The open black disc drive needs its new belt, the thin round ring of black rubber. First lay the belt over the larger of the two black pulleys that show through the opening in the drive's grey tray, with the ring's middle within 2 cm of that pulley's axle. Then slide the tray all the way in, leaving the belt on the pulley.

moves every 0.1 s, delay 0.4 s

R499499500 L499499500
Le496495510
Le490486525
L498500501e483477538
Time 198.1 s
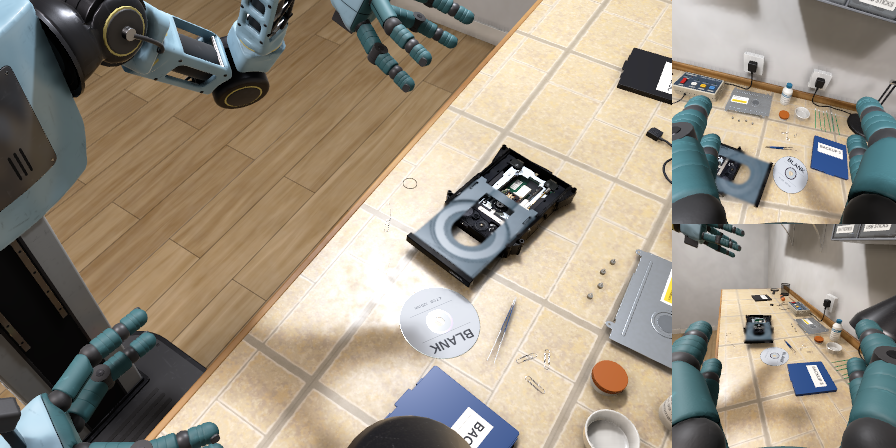C553 R465628301580507560560492420112t519434631i519566631m481566631r481434631e358667271 L528612396579533449453480414112t519566631i519434631m481434631r481566631e458662447

Le480471543
Le480467541
Le481465537
Le481464533
Le482463529
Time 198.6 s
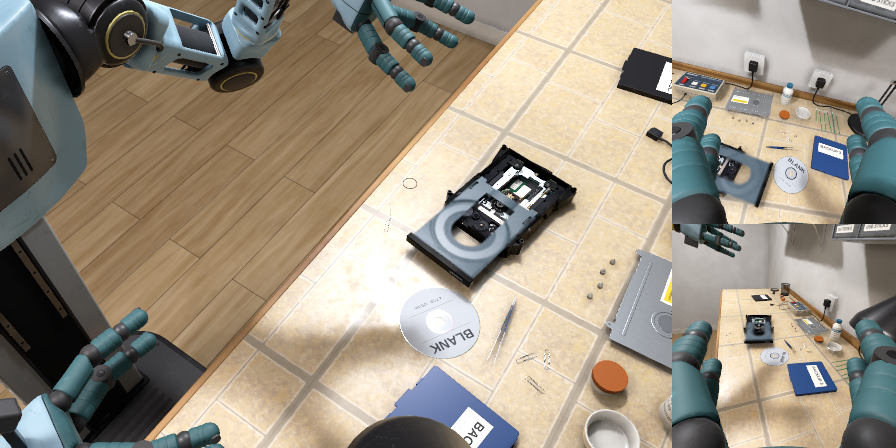C553 R465628301580507560560492420112t519434631i519566631m481566631r481434631e358667271 L528612396579533449453480414112t519566631i519434631m481434631r481566631e454656456

R498500500 Le482463526
Le483463523
L500503500499501498500t500490500i500510500m500510500r500490500e481471518
L504513502497504495500t500488500i500512500m500512500r500488500e475488511
L508527505495508492500t500489500i500512500m500512500r500488500
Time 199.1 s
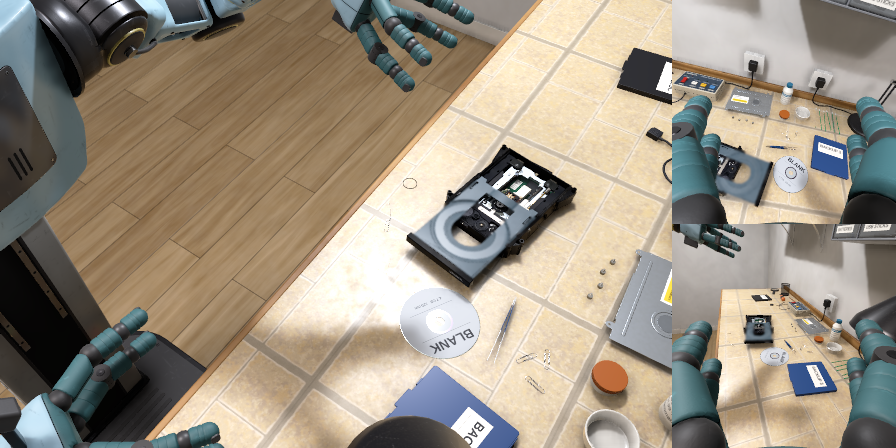C553 R465628301580507560560492420112t519434631i519566631m481566631r481434631e358667271 L528612396579533449453480414112t519566631i519434631m481434631r481566631e446642469

L513542509492511488500t500489500i500511500m500511500r500489500
L516554513491512486500t500489500i500511500m500511500r500489500
L517561517490509486500t500489500i500511500m500511500r500489500
L517564520491504487500t500489500i500511500m500511500r500489500
L515566522493499490500t500489500i500511500m500511500r500489500
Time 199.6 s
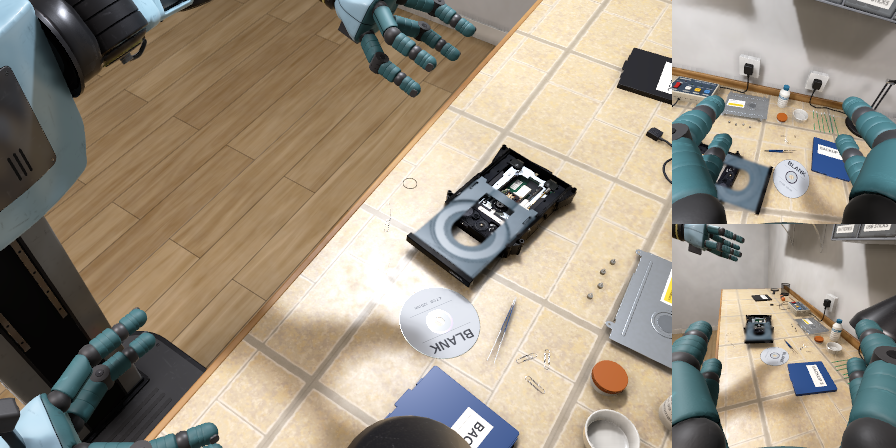C553 R465628301580507560560492420112t519434631i519566631m481566631r481434631e358667271 L529617397578528444447480417092t519554631i519446631m481446631r481554631e438636474

L512566522495494493500t500489500i500511500m500511500r500489500
L508566520498490497500t500488500i500511500m500511500r500489500
L504562519500486501500t500495500i500512500m500512500r500488500
L501554518502483504500t500494500i500505500m500505500r500495500e489489507
L498542516502483505500i500505500m500505500r500495500e511442539
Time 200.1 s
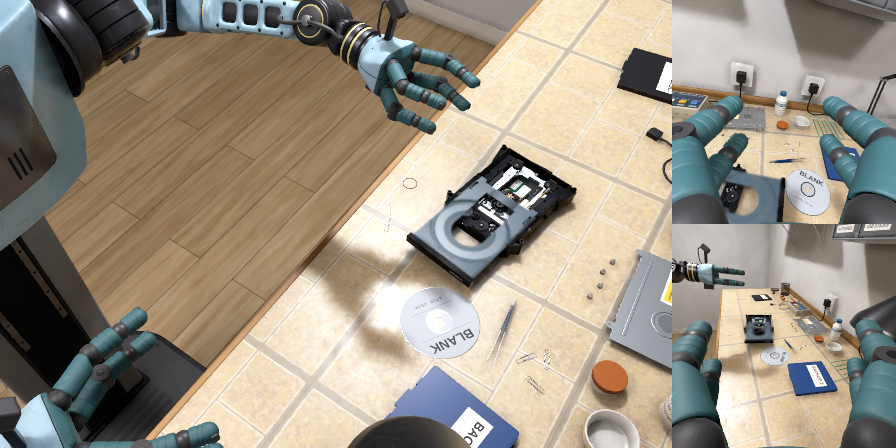C553 R465628301580507560560492420112t519434631i519566631m481566631r481434631e358667271 L537643404576506436438480424057t519535631i519462632m481462632r481538631e424652467

L496535514502482506500t500492498i500508498m500508498r500492498e529421548
L495534514502480508500t500499500i500502500m500502500r500498500e535429538
L495536515503478510500i500501500m500501500r500499500e531454520
L494534515505476511500e524477508
L493529513505477512500t500501500e521488503
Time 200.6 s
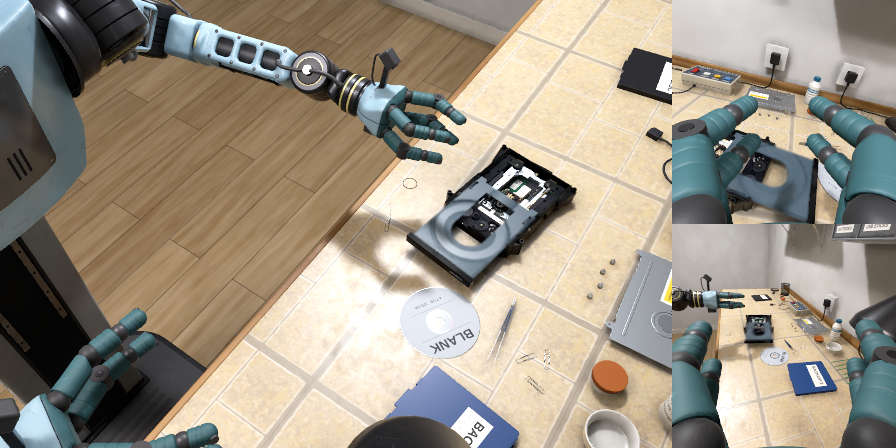C553 R465628301580507560560492420112t519434631i519566631m481566631r481434631e358667271 L538663411587509452455479413036t519526631i519473631m481473631r481527631e422646470

L493526513505477512500e523493500
L493523512505478512500
L493521511505478512500
L493519510504478512500
L493518510504478512500
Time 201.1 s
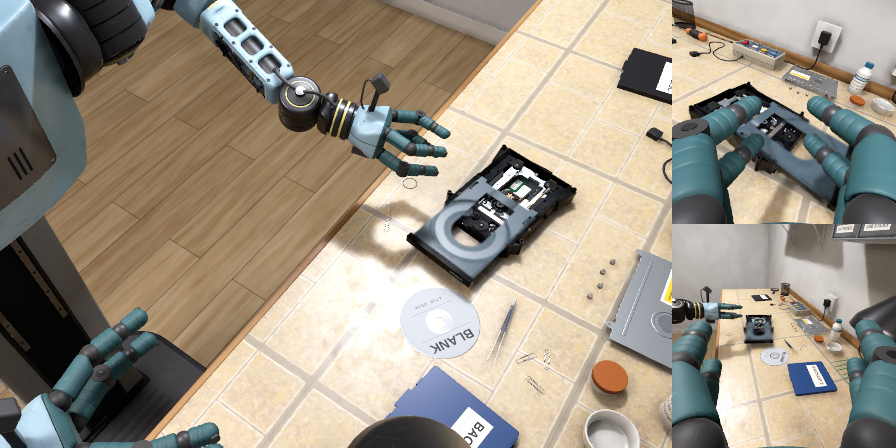C553 R465628301580507560560492420112t519434631i519566631m481566631r481434631e358667271 L537676417595523481486479403035t519526631i519474631m481474631r481526631e432634475

L493517510504478512500e534500491
L492516510505478512500e538497489
L493515510505478512500e538497488
L493514510505479512500e540494485
L494512509504480511500e540491484
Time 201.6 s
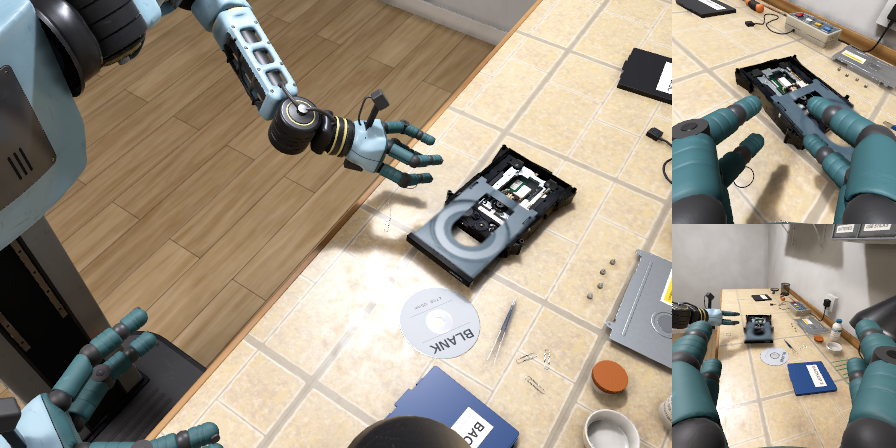C553 R465628301580507559560492420112t519434631i519566631m481566631r481434631e358667271 L534685422592538511518484403035t519526631i519474631m481474631r481526631e443634474

L494509509504482510500e532495485
L495507509503484509500e521503487
L495505507503487507500e510510490
L496504504502491505500
hold
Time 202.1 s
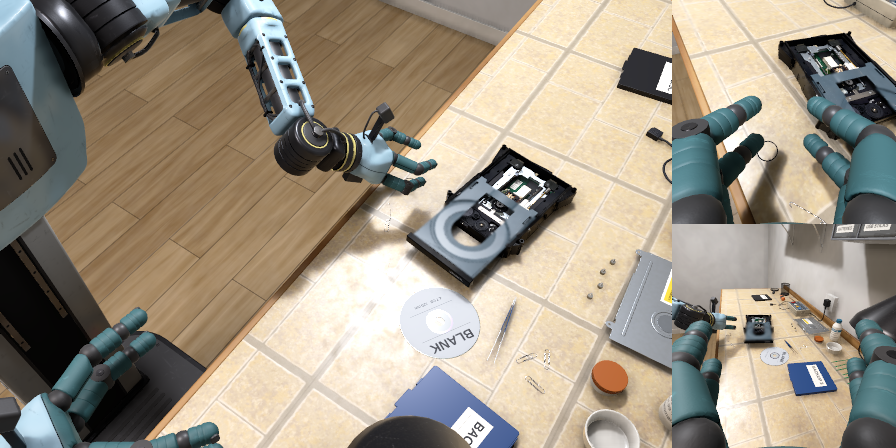C553 R465628301580507559560492420112t519434631i519566631m481566631r481434631e357667271 L531691426578550537546494411036t519526631i519474631m481474631r481526631e458632468

hold
hold
L499499500
hold
hold
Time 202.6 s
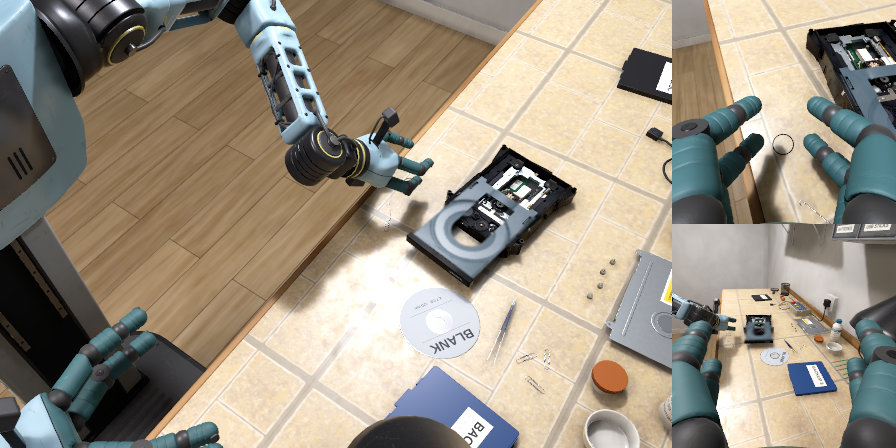C553 R465628301580507559560492420112t519434631i519566631m481566631r481434631e357667271 L530693428569554547556500417036t519526631i519474631m481474631r481526631e460635466

hold
L498498500
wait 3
L499502502503500496500t500499500i500502500m500502500r500498500
L500506502506500491500t500491498i500514496m500514496r500486496
L501511503509500486500t500496500i500504500m500504500r500496500
L501514502510500483500t500489497i500517495m500517495r500483495
L500517501510500483500t500501501i500497501m500497501r500503501
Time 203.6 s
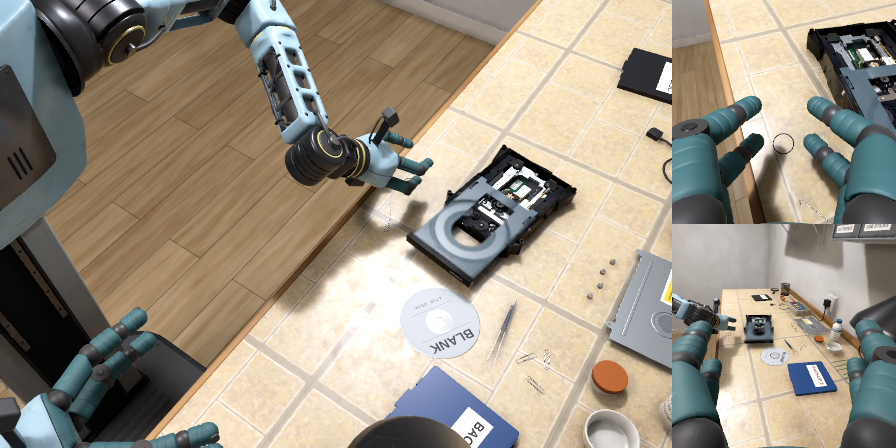C553 R465628301580507560560492420112t519434631i519566631m481566631r481434631e357667271 L530693428569554547556500417035t519526631i519474631m481474631r481526631e460635466

L499518500510500484500
L499515499507500489500
L499511499
L499507500
L499504500
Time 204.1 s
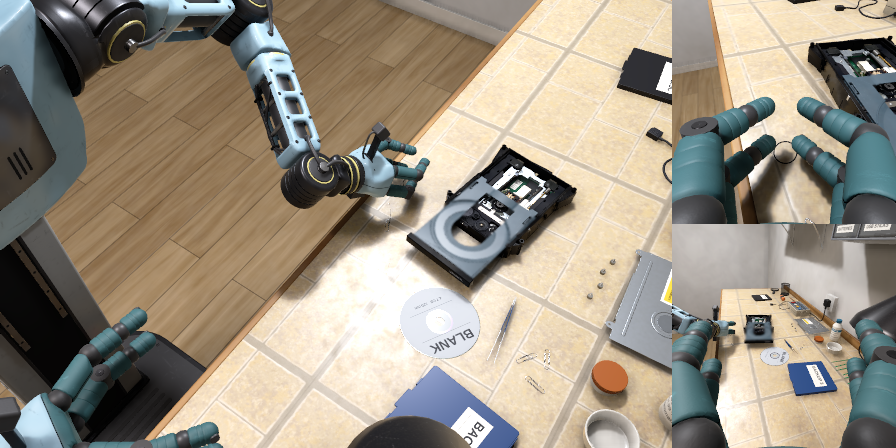C553 R465628301580507560560492420112t519434631i519566631m481566631r481434631e357667271 L531698429577535554557500418017t519518630i519485629m481485629r481515629e457647461

hold
hold
Lr500501501
Lm500499501
hold
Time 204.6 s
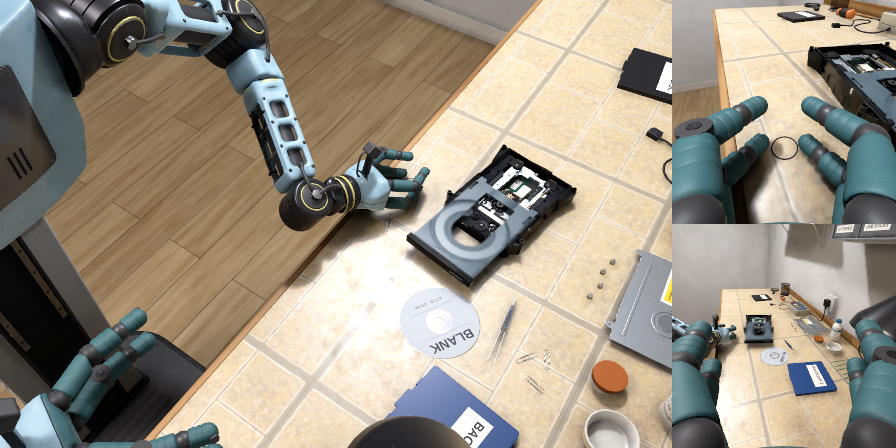C553 R465628301580507559560492420112t519434631i519566631m481566631r481434631e357667271 L531701429579526555557500418026t519521631i519479631m481479631r481521631e456651459

hold
Lt500495500i500504500m500505500r500495500
hold
Lt500495500m500506500r500494500
Lt500495500i500504501m500506500r500494500
Lt500495500i500504501m500507500r500494500
Lt500495500i500504500m500507499r500493499
Lt500495500i500506500m500508499r500493499
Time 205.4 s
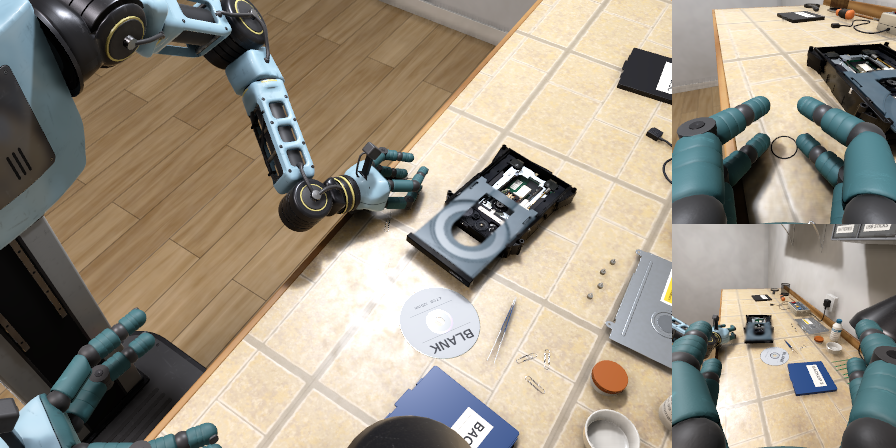C553 R465628301580507560560492420112t519434631i519566631m481566631r481434631e357667271 L531701429579526555557500418018t519517631i519482631m481481632r481518632e456651459

Lt500495500i500506500m500508499r500493499
Lt500495500i500505500m500508499r500494500
Lt500495500i500506500m500508499r500494500
Lt500495500i500506500m500508499r500494500
L499502500t500495500i500506500m500508499r500494500
